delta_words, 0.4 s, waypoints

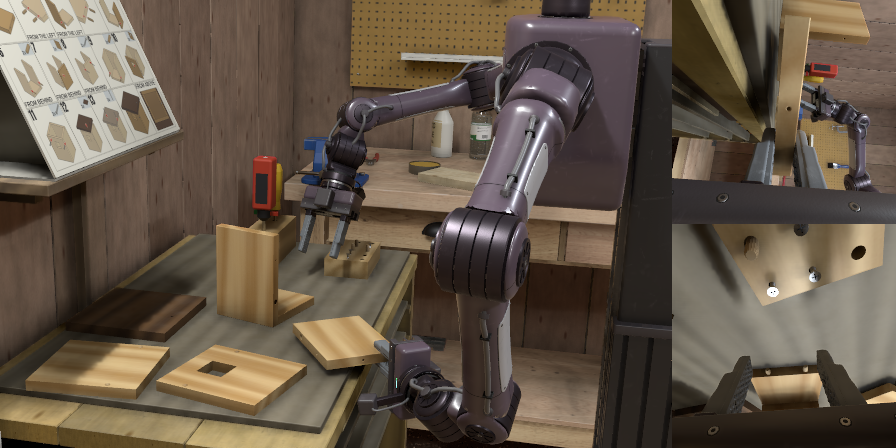R -21 514 1726, -24 87 -43, 87 0 -49, 60. L 86 563 1328, -36 0 93, 0 -100 0, 16. Base. Camera 595, 1 26 97, 100 -2 0

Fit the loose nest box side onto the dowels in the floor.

R right 0 L left 3 up 99 away 84 tipnear 19 cw 19 tipleft 4 close 16 B500500500
